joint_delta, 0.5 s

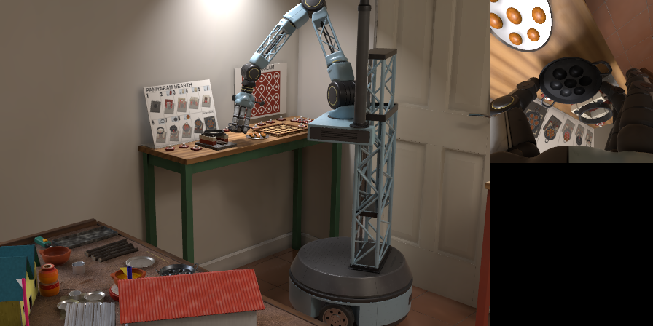R joints 48 31 59 130 -47 29 -67, 587 47 81, 18 12 -98, -38 92 4, 111, tips 0 -69 176, 30 104 172, 0 65 178, -30 97 175. Torso joints 474. Base. Camera -699 3164 770, 36 -90 -25, -93 -37 0

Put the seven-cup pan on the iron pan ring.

R400543516396501588559484t500509501i500497502m500486500r500498501 B500500500
